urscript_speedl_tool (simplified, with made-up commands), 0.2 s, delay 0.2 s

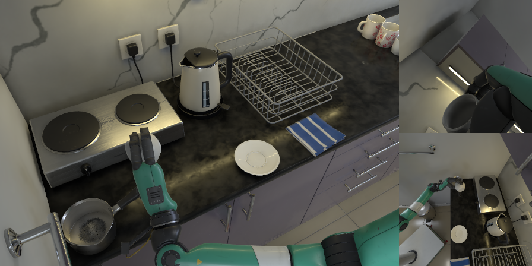R -141 643 528, -25 20 95, -6 -98 19, 77, tips 23 8 153, 30 104 155, 5 107 154. Camera 873, 0 73 68, 100 -1 0

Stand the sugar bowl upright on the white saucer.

speedl(in_tool([-0.218, 0.027, 0.050, 0.14, -0.01, 0.66]), a=5)
rq_move(122)
set_thumb([0.000, 0.000, 0.000])
set_index([0.000, 0.000, 0.000])
set_middle([0.000, 0.000, 0.000])
